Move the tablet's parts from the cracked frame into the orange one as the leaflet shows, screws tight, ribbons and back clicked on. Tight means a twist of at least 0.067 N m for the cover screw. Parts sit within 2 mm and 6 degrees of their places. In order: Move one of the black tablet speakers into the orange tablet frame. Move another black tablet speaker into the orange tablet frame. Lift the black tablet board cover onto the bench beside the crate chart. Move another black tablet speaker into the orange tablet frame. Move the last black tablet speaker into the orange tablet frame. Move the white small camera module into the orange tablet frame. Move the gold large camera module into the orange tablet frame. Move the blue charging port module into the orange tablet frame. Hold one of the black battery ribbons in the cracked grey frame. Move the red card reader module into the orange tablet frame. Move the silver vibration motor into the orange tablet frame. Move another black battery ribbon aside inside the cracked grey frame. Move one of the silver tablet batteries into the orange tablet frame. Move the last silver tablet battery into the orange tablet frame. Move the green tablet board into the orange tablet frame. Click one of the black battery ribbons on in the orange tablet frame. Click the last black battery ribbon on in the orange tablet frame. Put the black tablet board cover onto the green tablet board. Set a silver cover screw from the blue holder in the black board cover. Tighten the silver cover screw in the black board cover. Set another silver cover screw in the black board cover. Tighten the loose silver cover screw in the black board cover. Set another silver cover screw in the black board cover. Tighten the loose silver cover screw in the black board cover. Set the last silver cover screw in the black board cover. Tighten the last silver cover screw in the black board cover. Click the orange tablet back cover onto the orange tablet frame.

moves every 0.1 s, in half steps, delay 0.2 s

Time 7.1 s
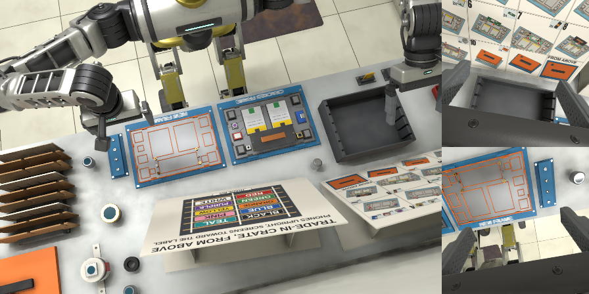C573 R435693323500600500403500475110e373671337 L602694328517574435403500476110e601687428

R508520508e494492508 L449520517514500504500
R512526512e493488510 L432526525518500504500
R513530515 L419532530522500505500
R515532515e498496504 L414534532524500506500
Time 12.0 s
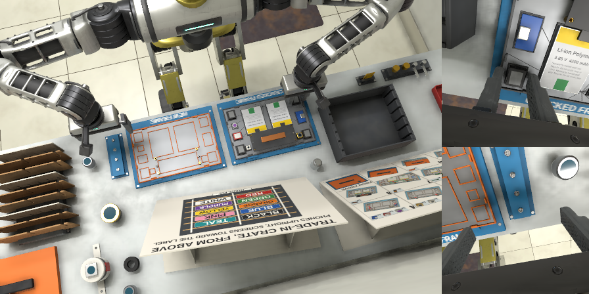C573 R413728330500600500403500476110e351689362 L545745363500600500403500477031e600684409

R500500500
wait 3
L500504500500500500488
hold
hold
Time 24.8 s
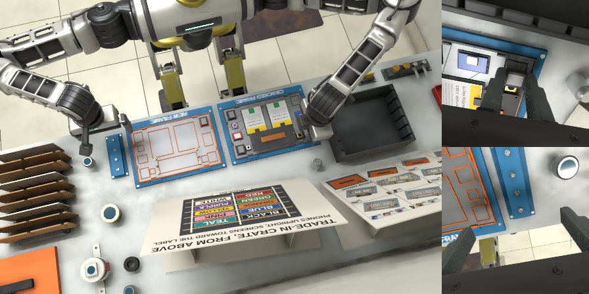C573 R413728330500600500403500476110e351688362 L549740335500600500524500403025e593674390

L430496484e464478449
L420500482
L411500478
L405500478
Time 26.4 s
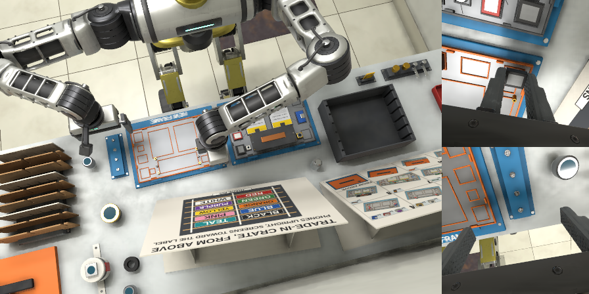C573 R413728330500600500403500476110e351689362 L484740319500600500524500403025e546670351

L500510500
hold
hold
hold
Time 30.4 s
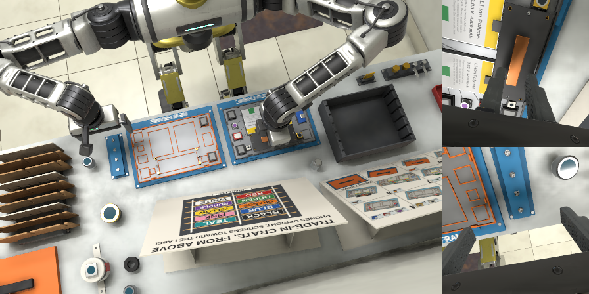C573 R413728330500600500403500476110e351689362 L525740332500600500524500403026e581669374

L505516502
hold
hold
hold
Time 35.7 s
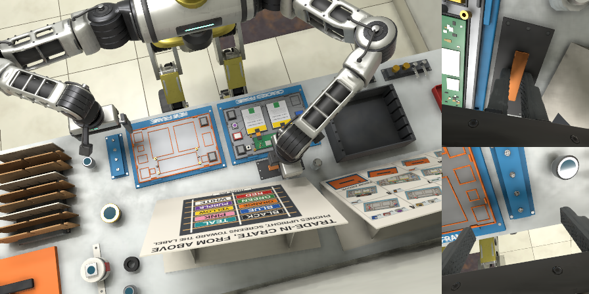C573 R413728330500600500403500476110e351689362 L532748313500600500524500403015e577675367

L500502500
L500500500
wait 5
L500500500500500500515
L500500500500500500509
hold
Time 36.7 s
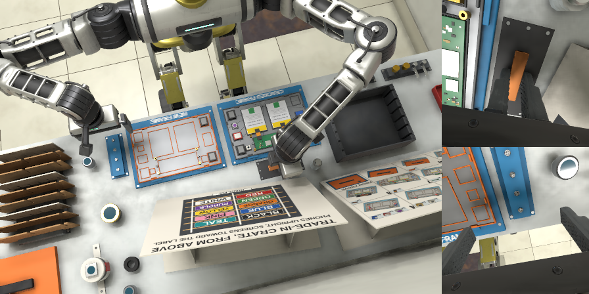C573 R413728330500600500403500476110e351689362 L532748313500600500524500403027e577675367

hold
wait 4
R524500506500500500460 L500498500
R552502512500500500460 L500494500
R580500518500500500460 L500486500
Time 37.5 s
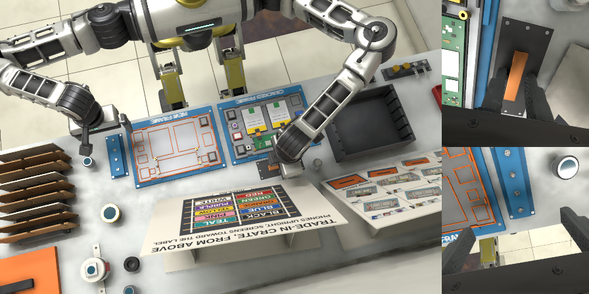C573 R414728330500600500403500476110e351689361 L532748313500600500524500403024e577675367

R597498523500500500460 L500480500
R603500528500500500462 L502476501
R602502527e584464415 L503474503
R597504523 L506468507
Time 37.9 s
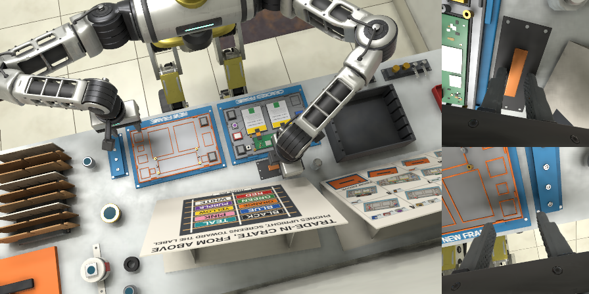C573 R432728335499600500403499476030e364683343 L532745313500600499524499403024e577674368

R592504519 L511464509
R586506518 L517466512
R581508519e587480456 L520468513
R578508521 L520472513
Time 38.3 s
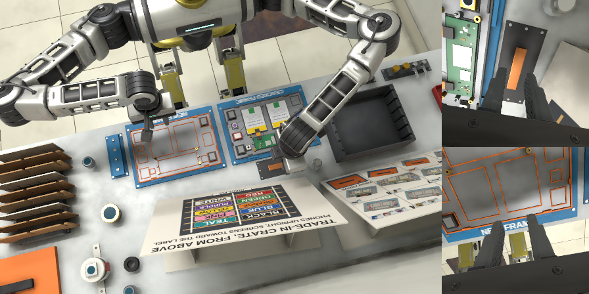C573 R452729340499600500403499476030e383677328 L533738315500600499524499403024e579671371

R576508521 L520478515
R571510518 L523484517
R567510517 L527486518
R563510517 L529486524
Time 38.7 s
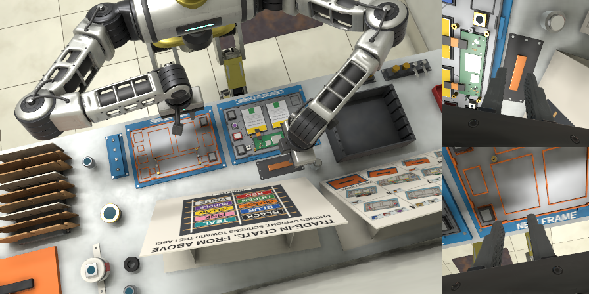C573 R469731344499600500403499476030e402674321 L538732318500600499524499403024e583669376

R559512515e564494493 L530484526
R553512515 L534486528
R549510513 L537488530
R546512509 L541488531
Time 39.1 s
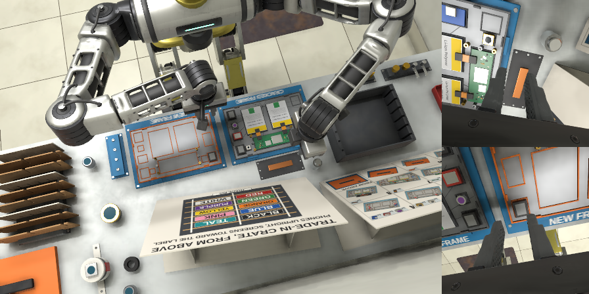C573 R482733347499600500403499476030e417674320 L544729323500600499524499403024e587670383

R544514509 L543488532
R540518509 L547488536e522502549
R536524507 L550488540
R528528506 L552490541
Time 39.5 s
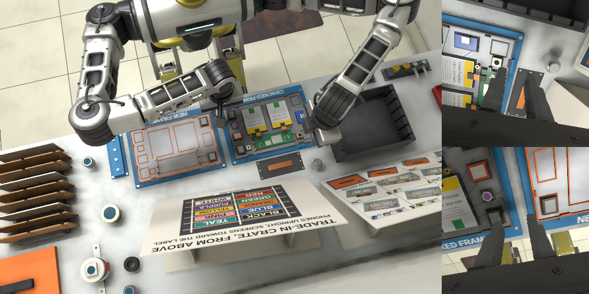C573 R492736350499600500403499476030e428675320 L553727330500600499524499403024e593671393

R520530504 L554494541
R510524502 L552496541
R503518499 L548498541
R500512500 L538498532
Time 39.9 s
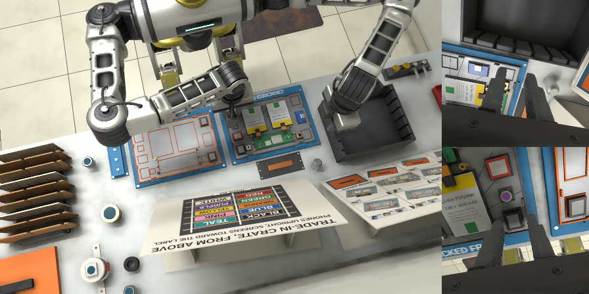C573 R497742351499600500403499476030e433678320 L564725339500600499524499403024e598675405

R499508502 L525498522
R500504500 L513500510
hold
hold
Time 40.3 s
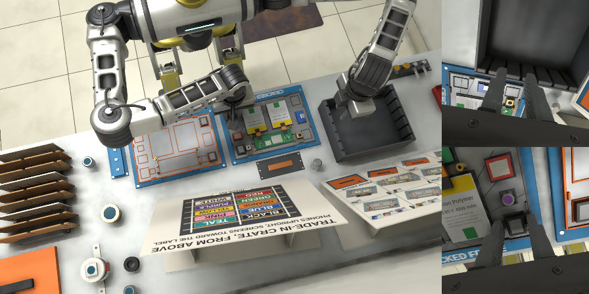C573 R497744351500600500403500476030e433679320 L572724345500600499524499403024e599678412

hold
R500500500500500500488
hold
hold
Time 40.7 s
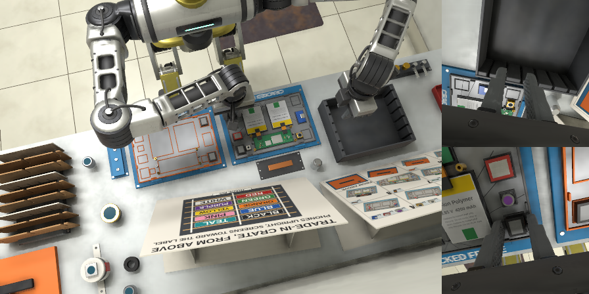C573 R497744351500600500403500476028e433679320 L572725345500600500524500403024e599678412

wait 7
R500494500
R497490501
R494482499
R486476496
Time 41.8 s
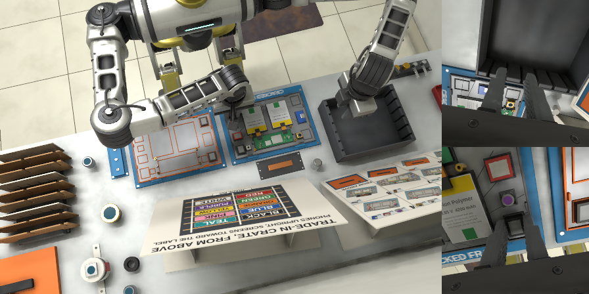C573 R497744351500600500403500476021e433679320 L572725345500600500524500403024e599678412

R469474491
R454480486
R438490486
R430498484
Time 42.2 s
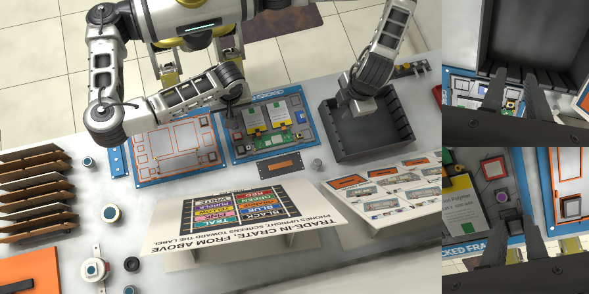C573 R492739349500600500403500476021e426677319 L572725345500600500524500403024e599678412

R420500482e412498505
R410502480 Le498494499
R403500477
R400500473
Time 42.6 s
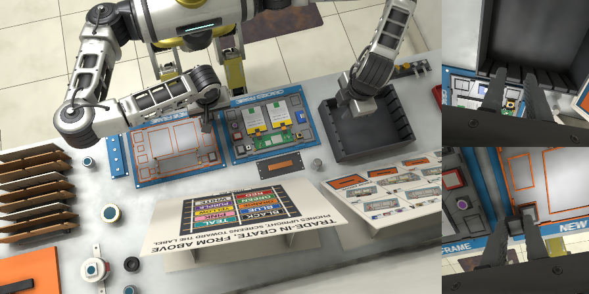C573 R477738346500600500403500476021e407677320 L572725345500600500524500403024e599678412

R399502477
R400500480
R407498478
R415498475
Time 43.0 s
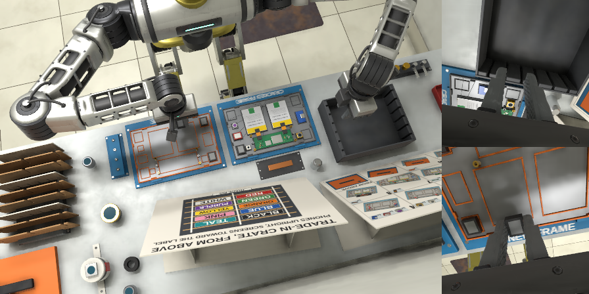C573 R455738341500600500403500476021e381680329 L572725345500600500524500403024e599677412

R425498478e424512563
R434500482
R443506486
R452514490
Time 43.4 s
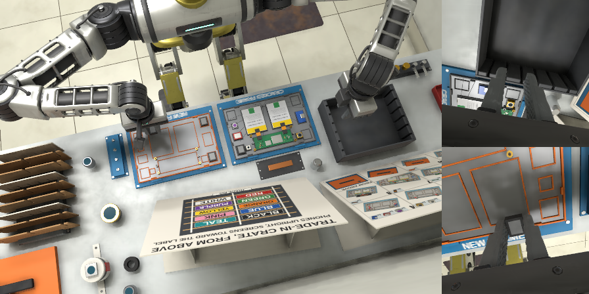C573 R438738336500600500403500476021e364684342 L572724345500600500524500403024e599677412

R470516493
R488516497
R498514499
R500510500
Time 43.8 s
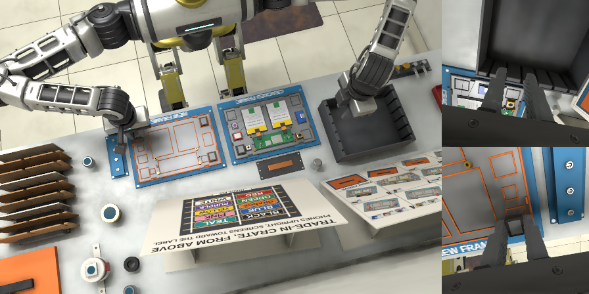C573 R429741334500600500403500476021e358687349 L572725345500600500524500403024e599677412

hold
hold
hold
R500502500
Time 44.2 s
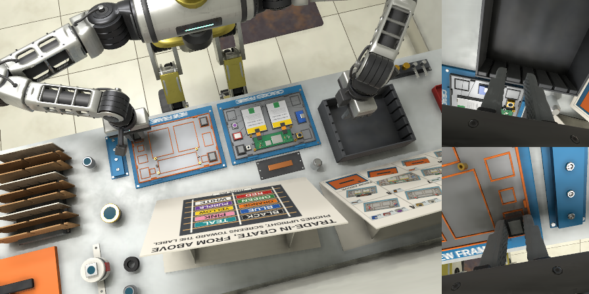C573 R429743334500600500403500476021e358688349 L572725345500600500524500403024e599677412

R503506499
R503508499
R501508498
R500506500
R502506501
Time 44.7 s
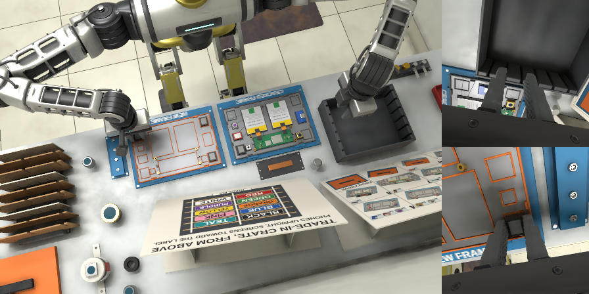C573 R429744334500600500403500476021e359688348 L572725345500600500524500403024e599677412

hold
R502504501
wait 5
R500500500
hold
hold
hold
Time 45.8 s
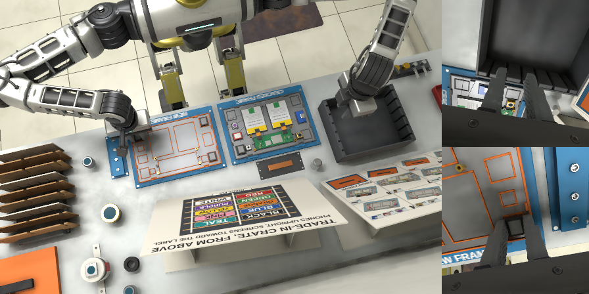C573 R429745334500600500403500476021e359688348 L572725345500600500524500403024e599677412

R500500500500500500514
R500500500500500500507
hold
hold
hold
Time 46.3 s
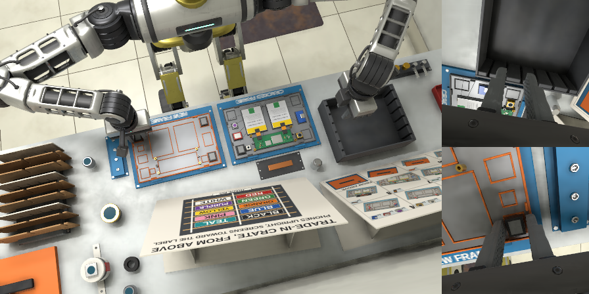C573 R429745334500600500403500476028e359688348 L572725345500600500524500403024e599677412

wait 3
R502496501
R503490499500500500506
R509478500
R516468498
R533468495500504500500
R547478492500510500500
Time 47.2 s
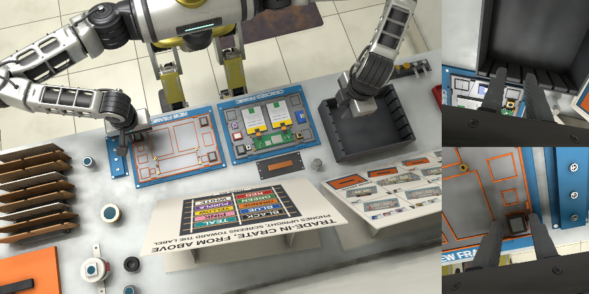C573 R431741334500600500403500476034e360686346 L572725345500600500524500403024e599677412

R552488492500520500500
R549496493501528498500
R546500494501532498500
R546500494500532500500
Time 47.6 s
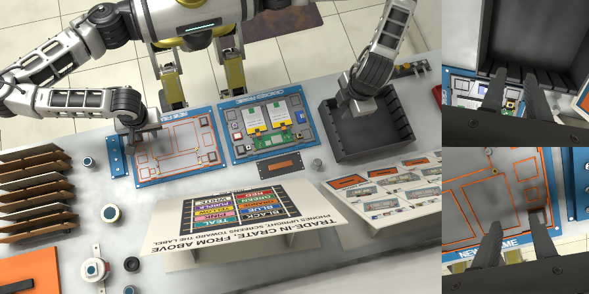C573 R440737332500600500401500487034e369683337 L572725345500600500524500403024e599677412

R546500494500532500500e547482468
R546500494500532500500
R544500493498532499500
R544500493500532500500
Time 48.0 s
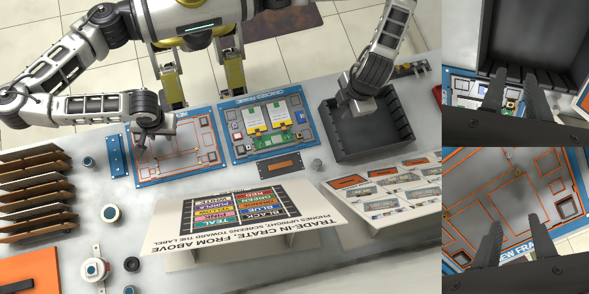C573 R450737331500600500401500511034e379680330 L572724345500600500524500403024e599677412

R544500493501532498500
R544502495501532498500
R544502495498532499500
R544502493500532500500
